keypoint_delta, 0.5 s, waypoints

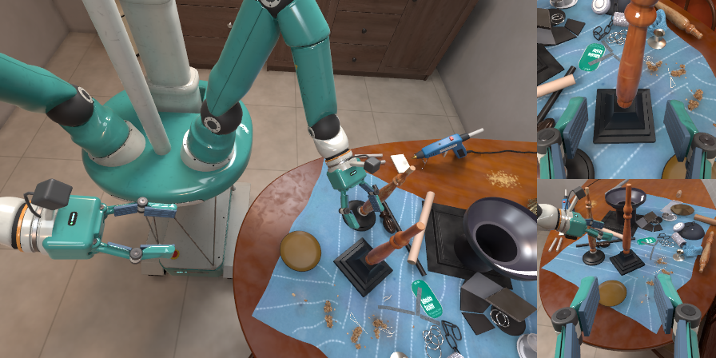R -130 391 153, 93 34 12, 13 -1 -99, 50. L 259 598 280, 47 52 -71, -83 0 -55, 68. Camera 1552, 4 85 53, 100 -5 0

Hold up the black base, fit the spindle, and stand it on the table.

done
